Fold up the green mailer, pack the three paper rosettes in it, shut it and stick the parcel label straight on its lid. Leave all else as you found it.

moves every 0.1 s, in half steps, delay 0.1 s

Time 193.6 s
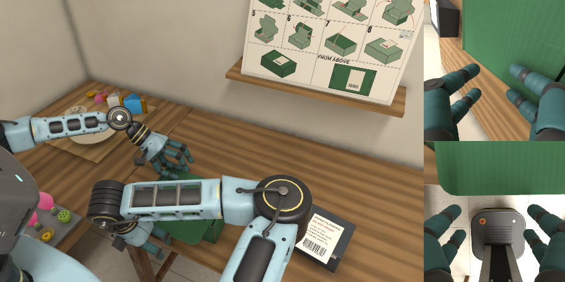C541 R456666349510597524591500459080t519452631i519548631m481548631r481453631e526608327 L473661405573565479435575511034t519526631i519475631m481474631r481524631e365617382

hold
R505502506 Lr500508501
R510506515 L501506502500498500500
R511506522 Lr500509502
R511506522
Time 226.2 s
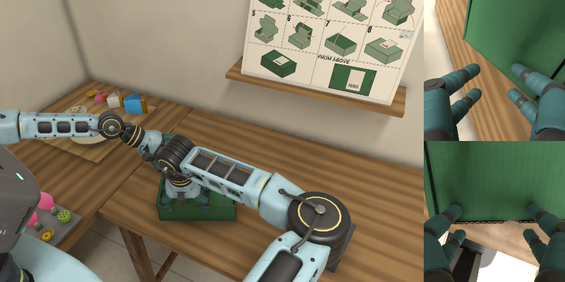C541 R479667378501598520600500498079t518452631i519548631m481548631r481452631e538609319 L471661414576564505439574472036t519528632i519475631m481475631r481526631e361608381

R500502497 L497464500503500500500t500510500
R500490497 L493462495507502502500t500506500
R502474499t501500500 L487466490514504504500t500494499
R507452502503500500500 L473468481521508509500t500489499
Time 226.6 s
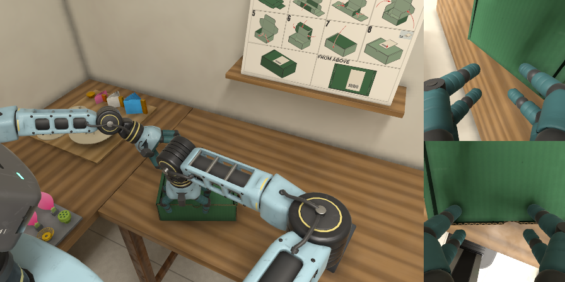C541 R479667378500598521600500498080t518452631i519548631m481548631r481452631e538609318 L470657414576565506439574473047t519538633i519475631m481475631r481526631e360606380

R514436507506500500500 L457468471525510510500t500489499
R524432516510500499500 L435468461519510513500t500493499e444474469
R535436525514500498500 L418470457512508514500e431482459
R536448527514500498500t499500500 L420476458506506513500
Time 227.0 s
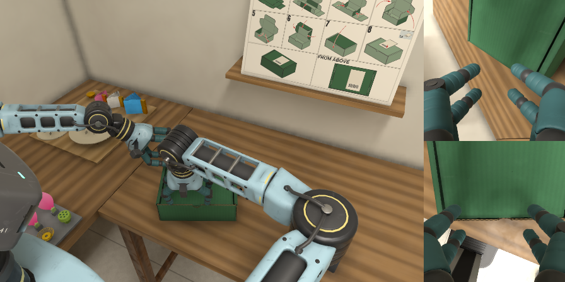C541 R481658379500597523600500498080t519452631i519548631m481548631r481452631e539605317 L464652411573568511434574485036t519527632i519475631m481475631r481526631e353601377

R531460521513502500500 L433482465503506510500
R519476513 L459490477
hold
hold
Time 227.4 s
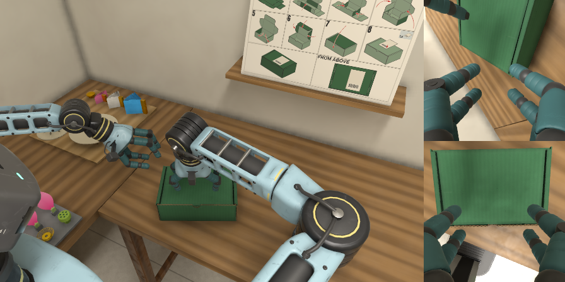C541 R486651383501595530600500497080t518452631i519548631m481548631r481452631e541603315 L452649405569571511429570489034t519526631i519475631m481475631r481526631e343600370

hold
hold
hold
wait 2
B498493498
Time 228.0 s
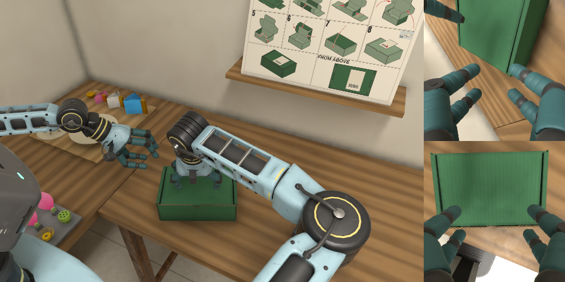C541 R486650384501595530600500497080t518452631i519548631m481548631r481452631e541603315 L451649405569572510429570489034t519526631i519475631m481475631r481526631e343601370

B494481495
B490467492
B486456489
B483447487
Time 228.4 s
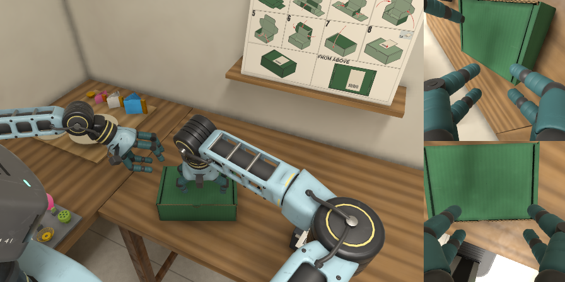C541 R493651379502595530600499496080t518452631i519548631m481548631r481452631e548603308 L458649400569572509429570490034t519526631i519475631m481475631r481526631e350600366

B481443486
B481442485
B482444486
B484450487
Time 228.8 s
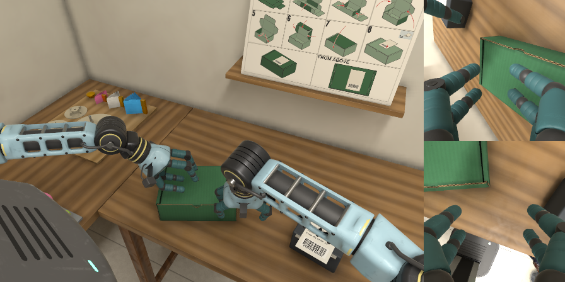C541 R516650358503595530600500491080t518452631i519548631m481548631r481452631e567603286 L482649381569572506428569493034t519526631i519475631m481475631r481526631e372601353

B486459490
B490471492
B495484496
hold
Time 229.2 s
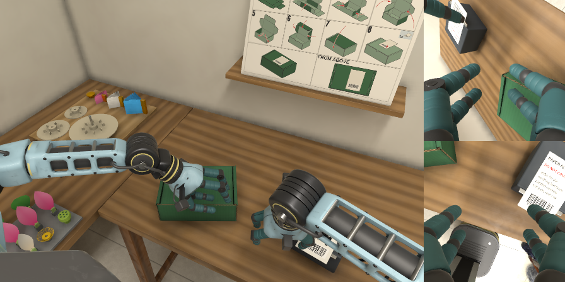C541 R533650342503595531599500488080t518452631i519548631m481548631r481452631e581603269 L500648366569572504428569496034t519526631i519475631m481475631r481526631e388601342

hold
L496500501
hold
hold
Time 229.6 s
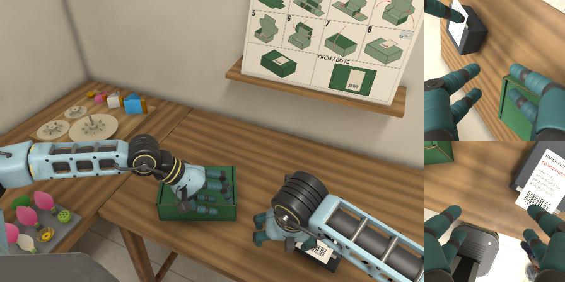C541 R533651342504595530599500488080t518452631i519548631m481548631r481452631e582603268 L500649366570572504428570495034t519526631i519475631m481475631r481526631e389601341

hold
hold
hold
R502498496503508503500t500511500i500488500m500489500r500511500 L491498502
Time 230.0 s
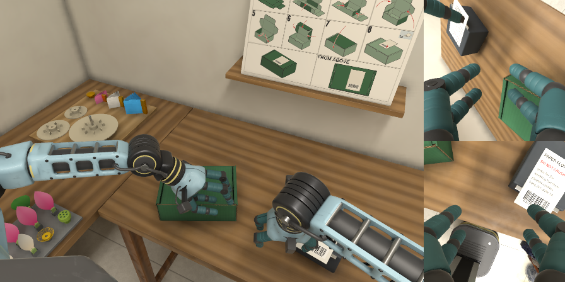C541 R534650342504595530599500488080t518452631i519548631m481548631r481452631e582603268 L500649366569572504428570496034t519526631i519475631m481475631r481526631e389601341

R503498492508516506500 L481498508501502502500
R507496489513530512500t500511500i500488500m500489500r500511500 L469500519504504505500
R508496488516540515500t500511500i500488500m500489500r500511500 L457500526504506507500
R507496486518546518500t500512500i500488500m500489500r500511500 L451500532504506507500
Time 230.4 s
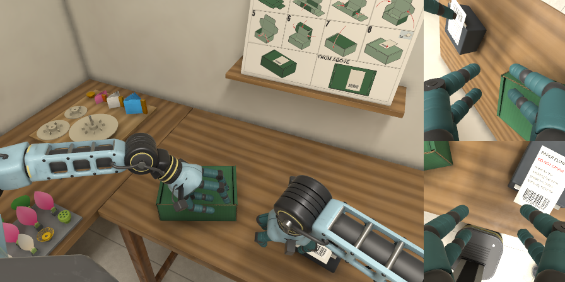C541 R534650341503594533598504480060t518462631i519538631m481538632r481461632e584603266 L498649367569572504428569497034t519526631i519475631m481475631r481526631e388601340

R508496485520548517500t500512500i500488500m500488500r500512500 L449500533504506507500
R508496485521548519500t500513500i500488500m500487500r500513500 L449500533504506507500
R508496485521548519500t500506500i500493500m500489500r500512500 L449502533504506507500
R510496487520548520500t500506500i500494500m500494500r500507500 L448502534504506507500
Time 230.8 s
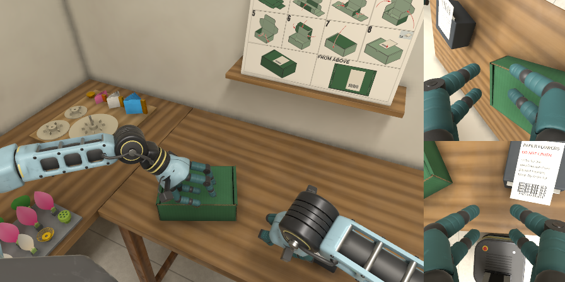C541 R535650339504590543588517456033t518476631i519525631m481526632r481474632e587604262 L489649373566575503425566501034t519526631i519475631m481475631r481526631e384603338

R507496486520548520500t500504499i500496499m500495499r500504499 L448502531504506507500
R508494488520548520500t500509497i500489496m500489496r500510496 L446500533505506509500
R507496486521548519500t500501500i500498500m500498500r500501500 L448500531505506509500
R508496485520548517500 L449500533505506509500
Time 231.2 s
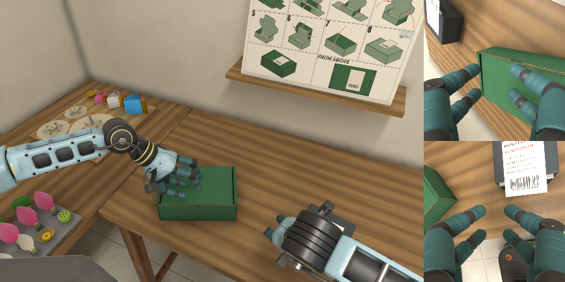C541 R537649338507585552570533436019t518484631i519518630m481518631r481482631e589606258 L480650379563578502422563505034t519526631i519475631m481475631r481526631e381605336

R508496485520548517500m500504501r500497501 L449500533504504507500
R508498485518548518500 L448500534504504507500
R508502485520548520500 L449500533504506507500
R508506485521548519500e502510499 L449500533505506509500
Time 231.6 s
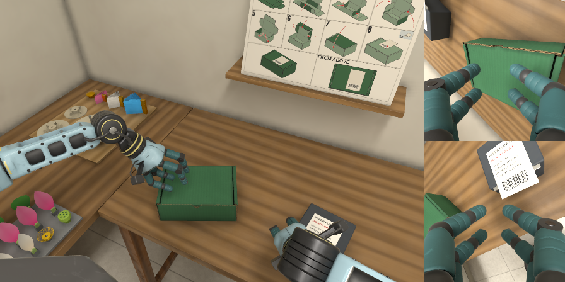C541 R538648336514580558546547425019t518483631i519518631m481518631r481483631e590608256 L471650385560580502420559509034t519526631i519475631m481475631r481526631e380606334

R510508484521548519500 L449500533505506509500
R510508484521548519500 L448500531505506509500
R510510484520548520500 L448500531504506507500
R508510485520548520500 L448502531504506507500
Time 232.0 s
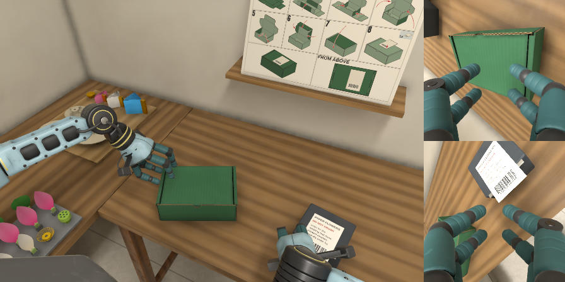C541 R540649334523575563518560422019t518483631i519518631m481518631r481482631e590610256 L463650391556583502418556513034t519526631i519475631m481475631r481526631e379606334

R510510487518550518500 L449502533504506507500
R510510487520550517500 L449500533504506507500
R508510485520548517500 L451500532504504507500e505492503
R508512485521548519500 L457498526505504506500
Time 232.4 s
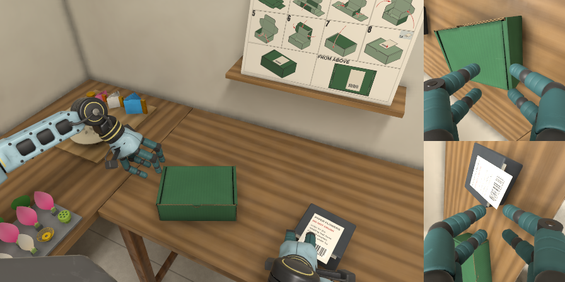C541 R542651332533571563489569428019t518483631i519518631m481518631r481482631e589614258 L454651397553585501416552518034t519526631i519475631m481475631r481526631e379606334

R511516488521546516500e489520518 L467498520505504506500
R516532500526536506500e489510518 L481498511
R520550512532524494500e492494518
R521556519532510485500e489490518
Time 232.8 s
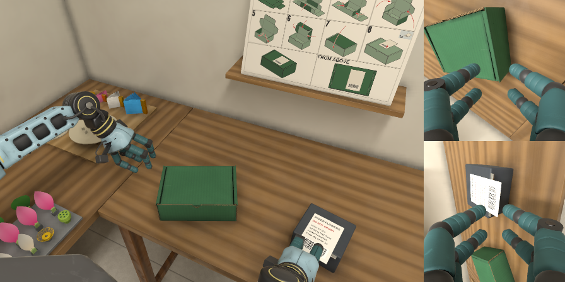C541 R544654330543566562466575444019t518483631i519518631m481518631r481482631e588617261 L447651401551586502415549521034t519526631i519475631m481475631r481526631e380605334

R518550518528504484500e492488518
R512532511518500490500e490492513 L500498497
R505516503
hold
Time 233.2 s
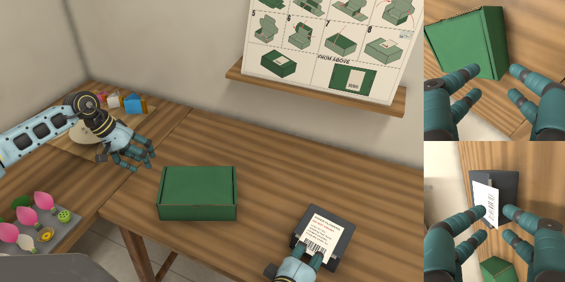C541 R547662334551551569470586459019t518482631i519518631m481518631r481482631e586616264 L447651401550587502415549521034t519526631i519475631m481475631r481526631e380605334

hold
hold
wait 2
R507506505503500497500e498494504
R512514514505500496500e497490508
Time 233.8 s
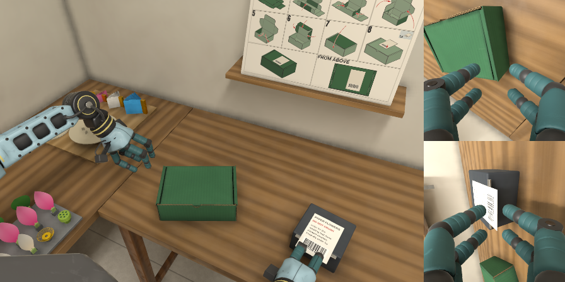C541 R547663334551550570470586459019t518482631i519518631m481518631r481482631e586615264 L447651402550587502415549521034t519526631i519475631m481475631r481526631e380605334

R521522527506500495500e492488515 Le503502503
R524526535506500495500e487484519
R524522535e489484518
R522518529503500497500e492482512
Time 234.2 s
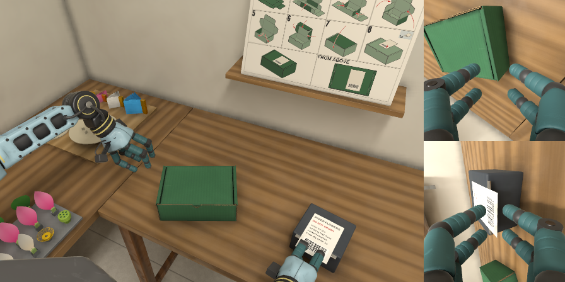C541 R550666338552547571472588462019t518482631i519518631m481518631r481482631e585613266 L447651402550587502415549521034t519526631i519475631m481475631r481526631e380606335

R514510517
hold
hold
hold
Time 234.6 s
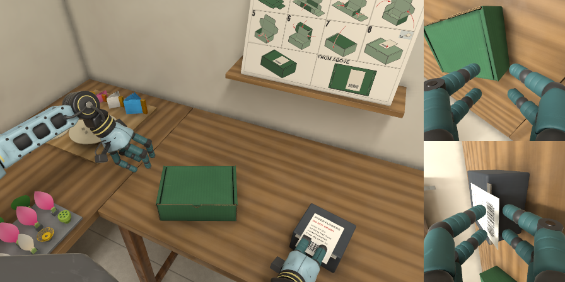C541 R553668342553545572473589463019t518482631i519518631m481518631r481482631e584611267 L447651402550587502415549521034t519526631i519475631m481475631r481526631e380605334

Rt500506500i500495500m500496500r500504500
hold
Rt500506500i500495500m500496500r500504500
Rt500506500i500495500m500496500r500504500
Rt500506500i500495500m500496500r500504500
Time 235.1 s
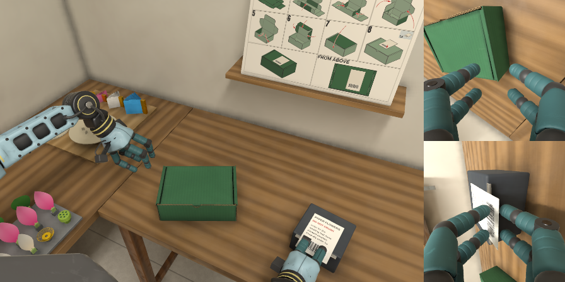C541 R553668342553545572473589463010t518488631i519514631m481515631r481486631e584611267 L447651402550587502415549521034t519526631i519475631m481475631r481526631e380605334

Rt500506500i500495500m500496500r500504500
Rt500505500i500495500m500496500r500504500
Rt500501499i500495500m500496500r500504500
Ri500499499m500496500r500504500
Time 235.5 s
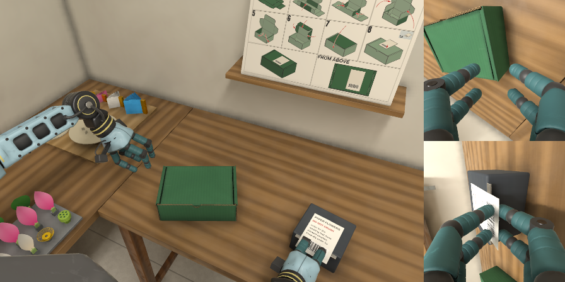C541 R553668342553545572473589463000t518493632i519509631m481511631r481490631e584611267 L447651402550587502415549521034t519526631i519475631m481475631r481526631e380605334

Ri500500499m500496500r500504500
Rt500502499i500498499m500499500r500502500
Rt500505498i500492497m500495498r500504498
Rt500506498i500490497m500494497r500505497
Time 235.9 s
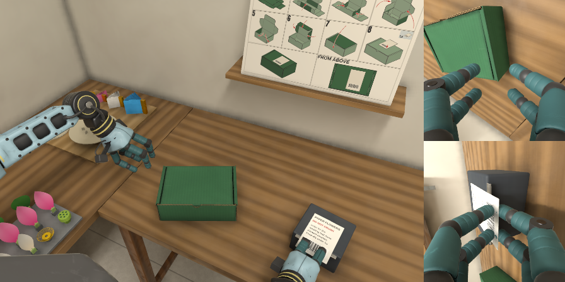C541 R553668342553545572473589463000t518492631i519509631m481509631r481493631e584611267 L447651402550587502415549521034t519526631i519475631m481475631r481526631e380605334

Ri500491497
R500498497i500493497r500505497
R502490499
R503478500r500505498
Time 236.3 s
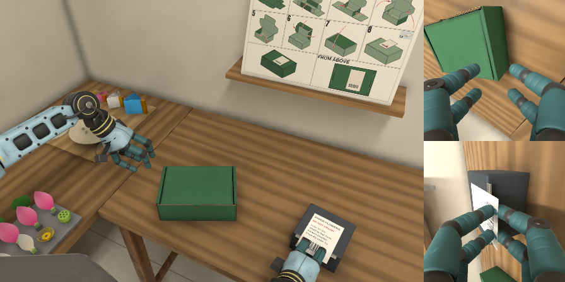C541 R553668342553545572473589463000t518493631i519507631m481507631r481493630e584611267 L447651402550587502415549521034t519526631i519475631m481475631r481526631e380605334

R504460502497500503500
R507444508494500505500
R512420514491500508500
R515404521488500510500e509446477
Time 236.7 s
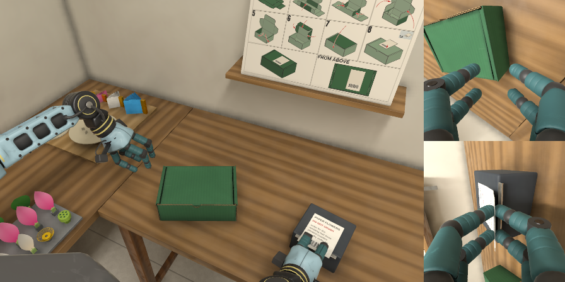C541 R553663343552547571472588462000t518494631i519507631m481507630r481494630e585609266 L447651402550587502415549521034t519526631i519475631m481475631r481526631e380605334

R506400526485498513500e501442483
R488410532484494511500
R456438541487486509500
R429468550491480505500
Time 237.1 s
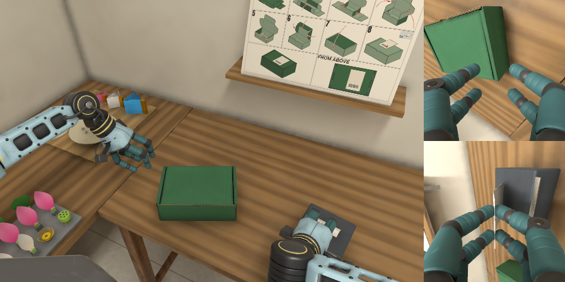C541 R554648347548556567467583454000t518494631i519507631m481507630r481494630e585600263 L447651401550587502415549521034t519526631i519475631m481475631r481526631e380605334

R412490557495474504500
R404498561498472501500
R401500563498472501500e443500559
R400500562498472501500
